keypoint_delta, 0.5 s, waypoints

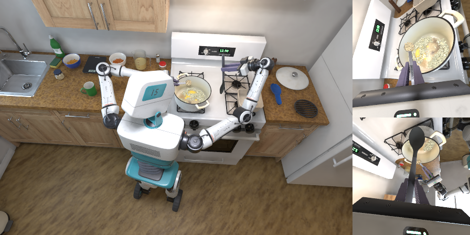R 318 880 961, -69 56 47, -56 0 -83, 23. L 30 1084 1019, 55 68 48, 12 51 -85, 13. Base. Camera 2216, 2 83 56, 100 -2 0

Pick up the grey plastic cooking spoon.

R500500500488500482512500518 L508507520515479514537480479 B500500500
